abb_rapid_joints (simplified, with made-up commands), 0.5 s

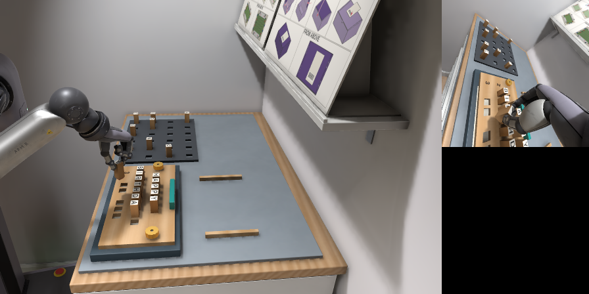R joints 149 111 56 123 -84 -83 -16, 371 -318 128, 0 0 -100, 83 56 0, 5, tips 13 26 104, 13 51 105, 6 38 53, -8 36 47. Torso joints 750. Base. Camera 389 -1061 552, 26 84 -47, 96 -28 3
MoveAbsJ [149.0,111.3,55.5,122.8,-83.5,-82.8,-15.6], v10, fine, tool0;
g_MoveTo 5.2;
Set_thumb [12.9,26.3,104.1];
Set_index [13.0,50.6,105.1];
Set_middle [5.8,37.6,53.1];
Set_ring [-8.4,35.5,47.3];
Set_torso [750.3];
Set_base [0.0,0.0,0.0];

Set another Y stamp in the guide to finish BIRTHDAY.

MoveAbsJ [144.8,112.9,61.4,117.6,-103.5,-82.6,9.3], v200, fine, tool0;
g_MoveTo 0.0;
Set_thumb [13.6,39.6,99.7];
Set_index [15.0,36.7,100.1];
Set_middle [5.7,37.1,53.7];
Set_ring [-8.3,35.1,47.3];
